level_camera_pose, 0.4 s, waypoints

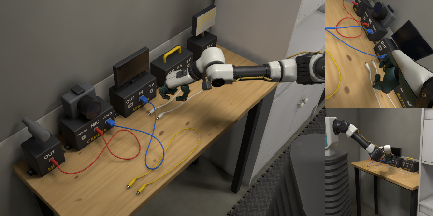R 44 941 1024, -14 99 5, -99 -14 4, 10, tips 17 28 106, 18 64 107, 6 44 74, -10 40 65, -22 39 59. Base. Camera 1018, 1 69 72, 100 -1 0
R511735506486599505401486504010t500500500i500500500m500500500r500500500l500500500 B500500500

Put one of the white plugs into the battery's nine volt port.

R507740507479595477410490542012t500499501i499502501m500500501r500500501l500500501
